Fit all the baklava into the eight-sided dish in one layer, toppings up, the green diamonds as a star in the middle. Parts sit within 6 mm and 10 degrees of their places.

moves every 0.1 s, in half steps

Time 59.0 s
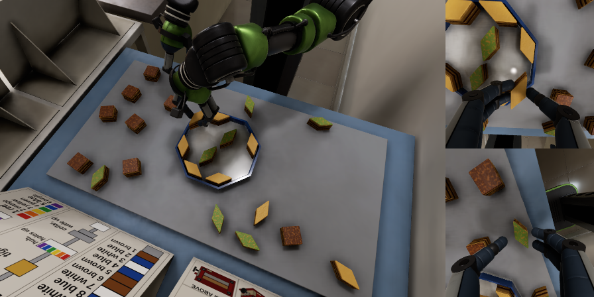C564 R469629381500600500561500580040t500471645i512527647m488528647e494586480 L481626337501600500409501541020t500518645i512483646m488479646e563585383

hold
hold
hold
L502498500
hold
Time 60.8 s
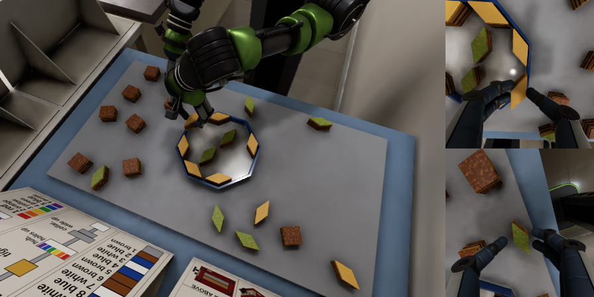C564 R470635381500600500561500580040t500471645i512527647m488528647e494586480 L479628337500600500409500541020t500518645i512483646m488479646e562585383

R502520502 L502528502
L502530502
L502530502
L502528502
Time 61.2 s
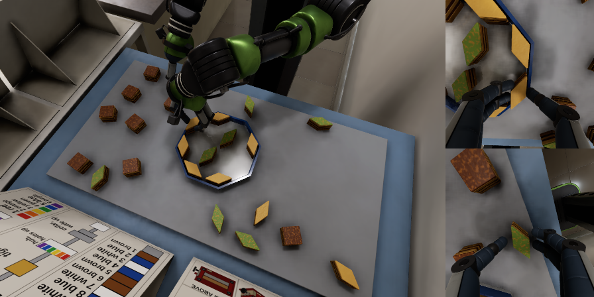C564 R470637381500600500561500580040t500471645i512527647m488528647e494586480 L479633337500600500409500541020t500518645i512483646m488479646e563585383

L502520502
hold
hold
hold
Rt500505500i500495500m500494500 Lt500499500i500501500
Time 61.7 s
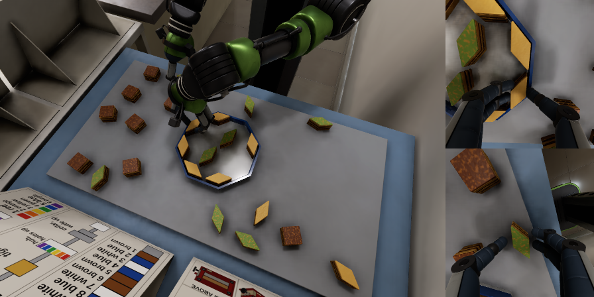C564 R470637381500600500561500580040t500471645i512527647m488528647e494586480 L479635337500600500409500541019t500518645i512483646m488479646e563585383

Lt500501500i500501500m500501500
Rt500505500i500495500 Lt500502500i500498500m500498500
Rt500505500i500495500m500494500 Lt500503500i500497500m500497500
Rt500505500i500495500m500494500 Lt500505500i500495500m500495500
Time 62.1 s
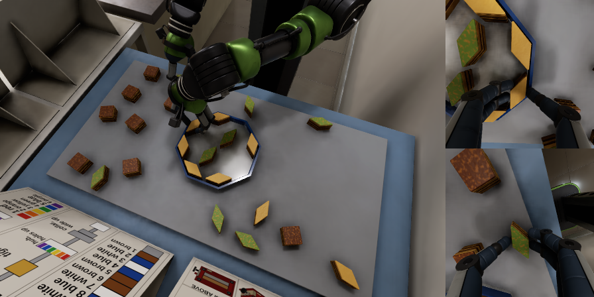C564 R470637381500600500561500580027t500478645i512521647m488521647e494586480 L479635337500600500409500541022t500519645i512481646m488477646e563585383

Rt500505500i500495500m500494500 Lt500510501i500492500m500493500
Rt500501500i500495500m500499500 Lt500512501i500493500m500495500
Rt500499500i500495500 Lt500507500i500494500m500498500
Ri500495500 Lt500502500
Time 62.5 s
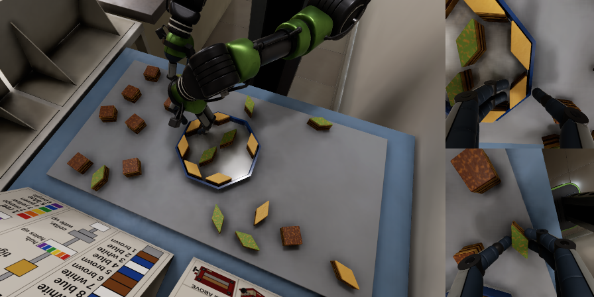C564 R470637381500600500561500580022t500478646i512516647m488520647e494586480 L479635337500600500409500541039t500529645i512474646m488472646e563585383

Ri500495500m500499499
Ri500495500
Rt500502499i500499499m500498499
Rt500505499i500499499m500497499
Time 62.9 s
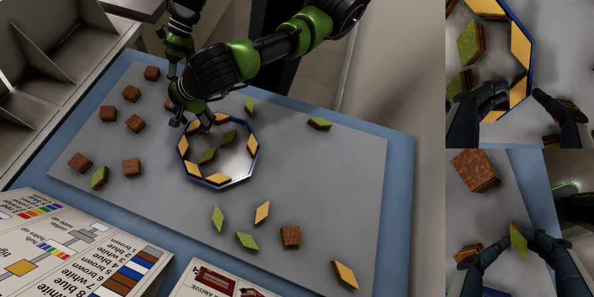C564 R470637381500600500561500580021t500478646i512513647m488519647e494586480 L479635337500600500409500541039t500528645i512472646m488472646e563585383

hold
R502490500t500504499i500498499 L502488502
R502474500t500502499 L502468502
R502458500m500497499 L506454491500494500500
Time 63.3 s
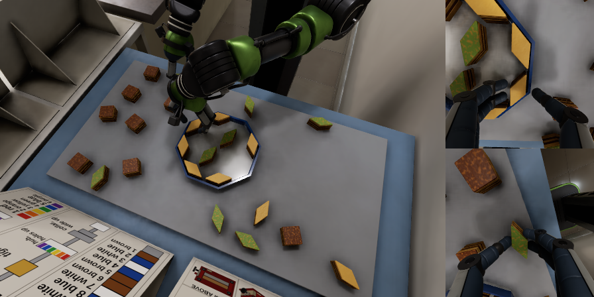C564 R470635381500600500561500579020t500479645i512514647m488519646e494586480 L479633337500600500409500541039t500528645i512472646m488472646e563585383

R504448497 L510452469500484500500
R507448484500496500500 L517462444500472500500
R513456463500492500500 L523472418500462500500
R518466435500486500500 L528482403500456500500
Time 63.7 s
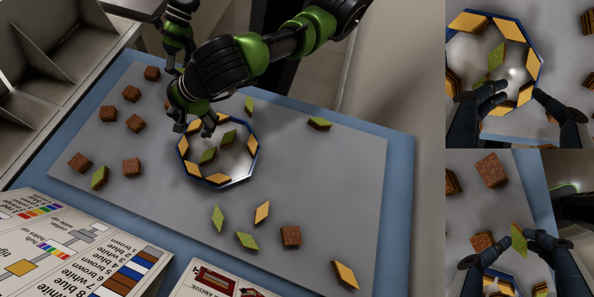C564 R471627377500600499558500581020t500479645i512513646m488518646e493587477 L482626327500600500403500526039t500528645i512472646m488472646e563584380

R525476409502480500500 L530490394500454500500
R528486393502478500500 L532496394500454500500
R532492384500478500500 L532498392500454500500
R532494384498478500500 L532498394498456500500
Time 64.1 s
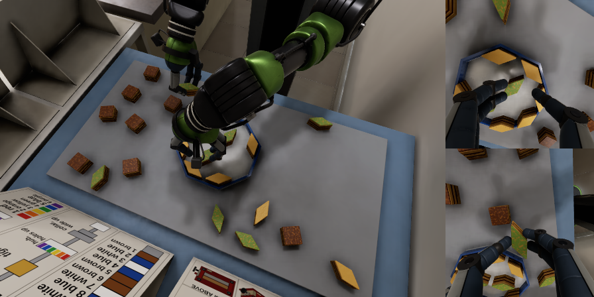C564 R475625362500600501549499587020t500479645i512513646m488518646e490591460 L486626312500600501400500503039t500528645i512472646m488472646e562582374

R532496384498480500500 L532498394498456500500
R532496384500482500500 L533498396498456498500
R532498384500484500500 L532496394498456498500
R531498386500484500500 L531500396498458500500
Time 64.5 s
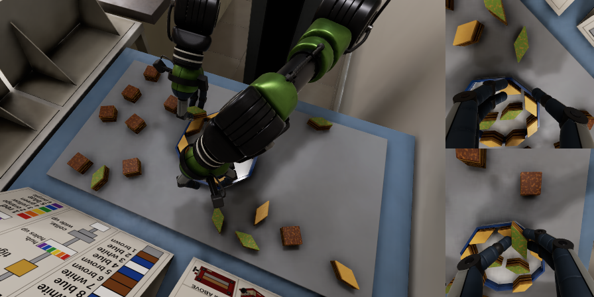C564 R480624339500600501539499592020t500479645i512513646m488518646e489592441 L492625291500600501403501474039t500528645i512472646m488472646e561578366

R529502390498484498500 L529506400498460500500
R526504405498486498500 L528514413498462500500
R522506424498490500500 L521520431498468500500
R515506450498494500500 L515520454498478500500
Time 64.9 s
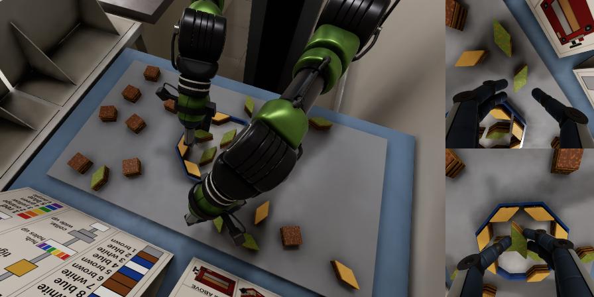C564 R485626324500600501532499595020t500479645i512513646m488518646e489589426 L496628277500600501411500454039t500528645i512472646m488472646e559573358

R509502474 L508512476498488500500
hold
hold
L501498504
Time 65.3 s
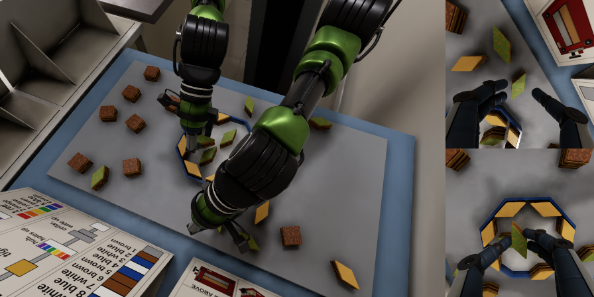C564 R485626321500600500531500595019t500479645i512513646m488518646e489588423 L496629274500600500413500451039t500528645i512472646m488472646e559571356

hold
hold
hold
R501504506500494500500 L501518504
R504508507500490500500 L501536506500498500500
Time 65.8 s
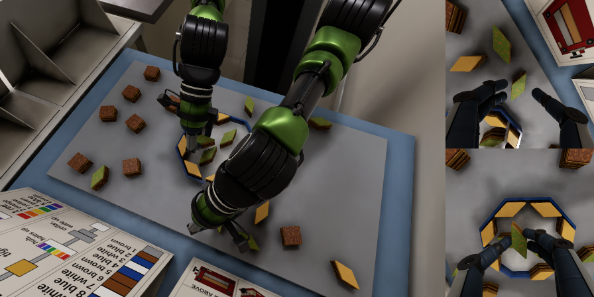C564 R485626321500600500529500596019t500479645i512513646m488518646e489588423 L496631275500600500413500451039t500528645i512472646m488472646e559572356

R504516507 L501542506
R501524506 L501534504
R501530504 L500520502
R500530502
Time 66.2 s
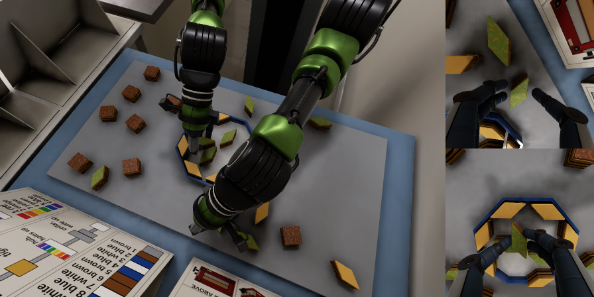C564 R486630322500600500527500596019t500479645i512513646m488518646e489589424 L496637275500600500413500451039t500528645i512472646m488472646e559571356

R500530502
R500528502
R500520502
hold
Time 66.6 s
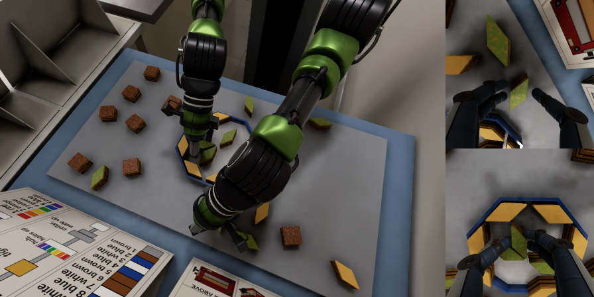C564 R486635322500600500527500596019t500479645i512513646m488518646e489589425 L496637275500600500413500451039t500528645i512472646m488472646e559571356

hold
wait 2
Rt500501500i500499500m500499500 Lt500495500i500504500m500505500
Rt500500501i500499500m500499500
Rt500498500i500502500m500502500 Li500504500
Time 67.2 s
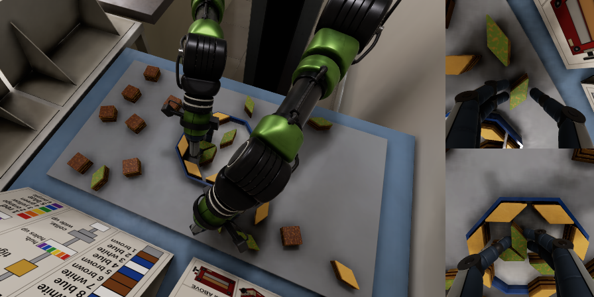C564 R486635322500600500527500596020t500479646i512513647m488518646e489589425 L496637275500600500413500451032t500524645i512475646m488476646e559571356

Rt500497500i500503500m500503500 Lt500495500i500504500m500504500
Rt500496499i500505500m500505500 Lt500495500i500504500m500504500
Rt500492500i500513500m500508500 Li500504500m500504500
Ri500513500m500508500 Lt500495500i500504500m500504500
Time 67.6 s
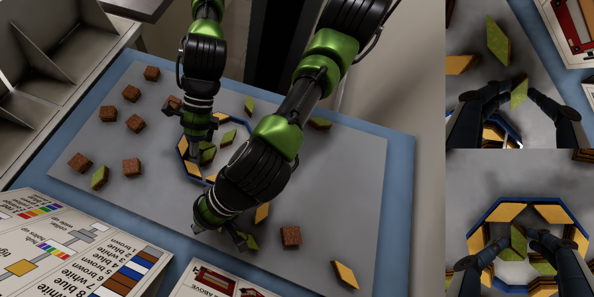C564 R486635322500600500527500596029t500475645i512518647m488522646e489589425 L496637275500600500413500451024t500520645i512479646m488479647e559571356

Lt500501500i500504500m500499500
Rm500504500 Lt500501500i500504500m500499500
Li500504501
Ri500501500 Li500504500
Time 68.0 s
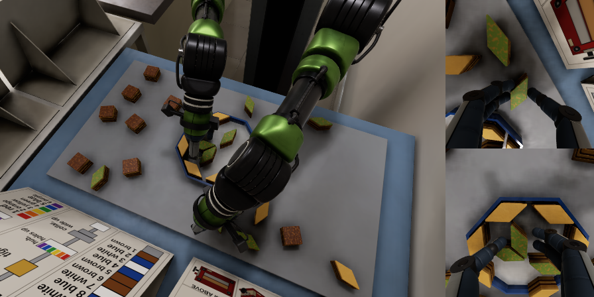C564 R486635322500600500527500596042t500470645i512528647m488529646e489589425 L496637275500600500413500451023t500521646i512484647m488478647e559571356

Li500505500
Li500506500
Lt500499500i500501500m500501500
Lt500496499i500501499m500503499
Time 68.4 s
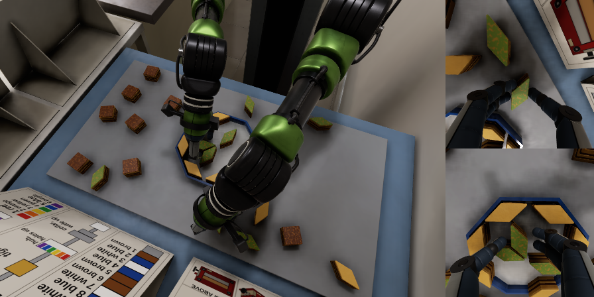C564 R486635322500600500527500596042t500470645i512529647m488529646e489589425 L496637275500600500413500451022t500521646i512486647m488479647e559571356

hold
R500486502 L500490502t500496499i500502499
R500466502 L500474502
R494452499500506500500 L501456504i500503499
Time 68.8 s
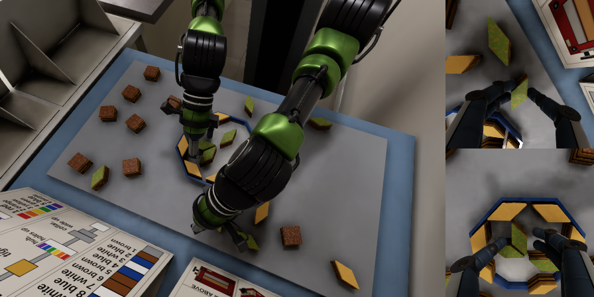C564 R485632322500600500527500596042t500470645i512529647m488529646e489589425 L496635275500600500413500451020t500520645i512486647m488480646e559572356

R481452496500516500500 L501446506
R466460490500528500500 L501446516
R450472485500536500500 L499454527500502500500
R440482483500542500500 L500466543500506500500
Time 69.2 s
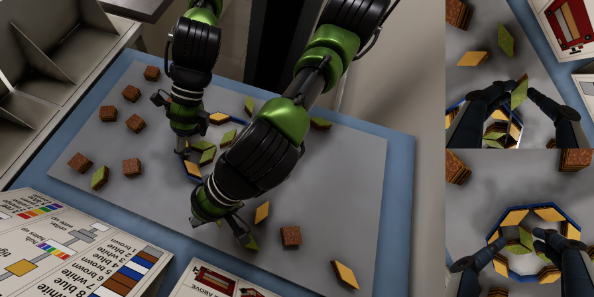C564 R480626320500600500542500591042t500470645i512529647m488529646e489588422 L496626277500600500413499451019t500519645i512486647m488480646e560573358

R433490481500546500500 L499478557502508500500
R433496481500546500500 L501486567502508500500
R431496481500546502500 L500492571500508500500
R433498481500546502500 L500496573500510500500
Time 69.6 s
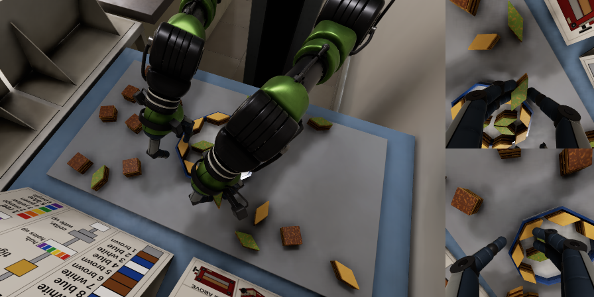C564 R468625316500600500564499577042t500470645i512529647m488529646e487586416 L496624288500600500410500455019t500519645i512486647m488480646e562578365

R433498481498546502500 L500498573500510500500
R433498481498544500500 L500498573502510500500
R431498481500544500500 L500498573502510500500
R433498481500544500500 L500500573502510500500
